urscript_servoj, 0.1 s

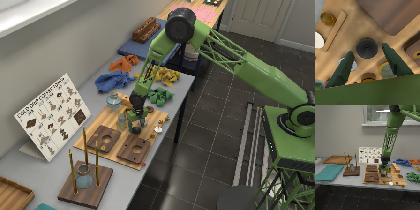R joints 7 62 103 0 15 40, 851 -94 40, 0 0 -100, 73 69 0, 72. Torso joints 816. Base. Camera 693 1087 1189, 3 -78 -63, -99 -13 10
servoj([0.1174, 1.0885, 1.7935, -0.0067, 0.2583, 0.7032])
rq_move(78)
set_torso([0.816])
set_base([0.000, 0.000, 0.0000])

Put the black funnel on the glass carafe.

servoj([0.1177, 1.1090, 1.7875, -0.0076, 0.2428, 0.7030])
